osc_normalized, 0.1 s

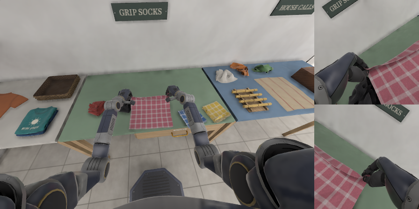R 665 -160 888, 39 20 -90, 90 12 42, 0, tips 13 42 124, 23 52 126, 6 51 126, -13 47 122, -28 49 109. L 666 126 888, 39 -19 -90, -90 12 -42, 0, tips 14 -52 120, 18 -58 126, 4 -51 124, -11 -46 120, -28 -51 110. Base. Camera 109 -9 1491, 61 -7 -79, -12 -99 0

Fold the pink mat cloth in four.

[-0.027, 0.006, 0.025, 0.000, 0.001, -0.007, 1.00, 0.000, 0.000, 0.000, 0.000, 0.000, 0.000, 0.000, 0.000, 0.000, 0.000, 0.000, 0.000, 0.000, 0.000, 0.000, -0.015, -0.002, 0.025, 0.000, 0.001, -0.007, 1.00, 0.000, 0.000, 0.000, 0.000, 0.000, 0.000, 0.000, 0.000, 0.000, 0.000, 0.000, 0.000, 0.000, 0.000, 0.000, 0.000, 0.000, 0.000]
